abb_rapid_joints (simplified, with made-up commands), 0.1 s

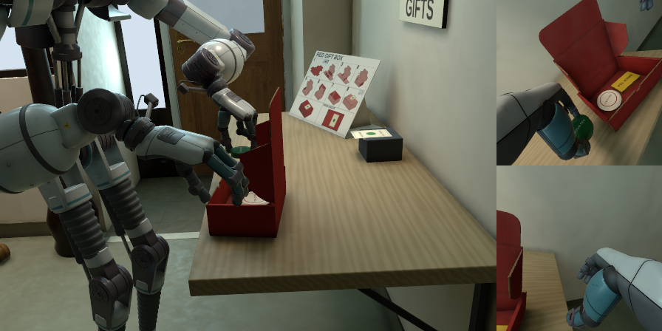R joints 6 41 -7 127 23 -56 46, 585 -261 173, 30 30 -91, 95 -15 27, 70, tips 21 12 153, 30 103 154, 5 103 154. L joints 42 55 -70 140 9 -85 77, 422 133 113, 1 0 -100, -100 1 -1, 34, tips 21 -20 153, 22 -93 155, 9 -55 79. Torso joints 552. Base. Camera 985 -904 517, -43 83 -36, 90 44 -7
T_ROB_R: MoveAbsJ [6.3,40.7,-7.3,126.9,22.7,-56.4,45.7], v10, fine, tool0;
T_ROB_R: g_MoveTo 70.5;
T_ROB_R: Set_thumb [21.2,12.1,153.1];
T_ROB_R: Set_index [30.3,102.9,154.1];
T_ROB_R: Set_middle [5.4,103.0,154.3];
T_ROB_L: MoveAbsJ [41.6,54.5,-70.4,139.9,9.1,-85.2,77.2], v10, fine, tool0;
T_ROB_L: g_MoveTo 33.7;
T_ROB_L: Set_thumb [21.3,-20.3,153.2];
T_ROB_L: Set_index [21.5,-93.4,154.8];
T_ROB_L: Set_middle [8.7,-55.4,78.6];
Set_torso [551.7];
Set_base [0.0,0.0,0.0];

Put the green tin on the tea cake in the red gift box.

T_ROB_R: MoveAbsJ [6.4,40.7,-7.3,126.8,22.7,-56.4,45.7], v10, fine, tool0;
T_ROB_R: g_MoveTo 70.9;
T_ROB_R: Set_thumb [21.4,11.5,153.1];
T_ROB_R: Set_index [30.3,103.1,154.1];
T_ROB_R: Set_middle [5.4,102.9,154.3];
T_ROB_L: MoveAbsJ [42.0,44.9,-71.8,138.3,6.6,-95.3,79.5], v400, fine, tool0;
T_ROB_L: g_MoveTo 18.7;
T_ROB_L: Set_thumb [22.4,-36.4,151.0];
T_ROB_L: Set_index [23.5,-77.3,151.7];
T_ROB_L: Set_middle [8.7,-55.4,79.2];
Set_base [0.1,0.0,0.0];
